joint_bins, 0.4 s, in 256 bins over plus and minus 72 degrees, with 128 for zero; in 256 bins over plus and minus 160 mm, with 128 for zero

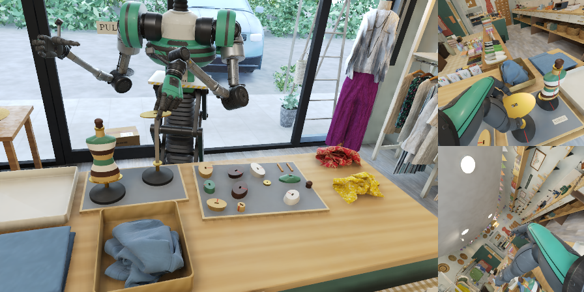R joints -13 13 47 132 99 -49 35, 383 -351 476, 54 83 17, 80 -56 22, 96, tips 15 -12 123, 21 106 124, 4 106 125, -13 107 122, -28 104 102. L joints 31 13 -40 119 6 -97 73, 467 0 283, 15 -39 -91, -94 -35 0, 36, tips 15 -10 124, 15 -78 125, 6 -45 62, -10 -42 56, -22 -42 51. Torso joints 392. Base. Camera 1429 239 697, -88 -2 -48, -6 100 7

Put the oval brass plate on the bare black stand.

128 128 128 128 128 128 128 255 128 128 128 128 128 128 128 128 128 128 128 128 128 128 128 123 130 126 127 125 134 129 57 128 128 128 128 128 128 128 128 128 128 128 128 128 128 128 128 128 128 128
